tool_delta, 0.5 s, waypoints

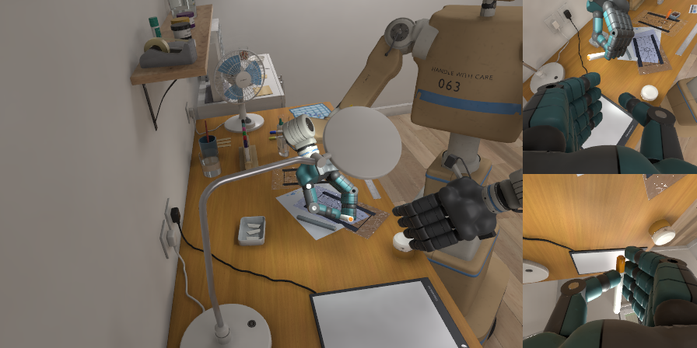R 128 718 860, 29 78 -55, 95 -19 23, 5, tips 0 6 168, 43 37 185, 14 37 185, -14 37 185, -43 37 185. L 300 638 713, -61 65 46, 71 19 67, 32, tips 0 30 180, 43 -27 183, 14 -27 183, -14 -27 183, -43 -27 183. Camera 882, -6 54 84, 99 11 0

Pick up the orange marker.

R456546558491495447497t500502500i500497499m500498500r500498500l500498500 L500502510500500500501t500500500i500500500m500500500r500500500l500500500
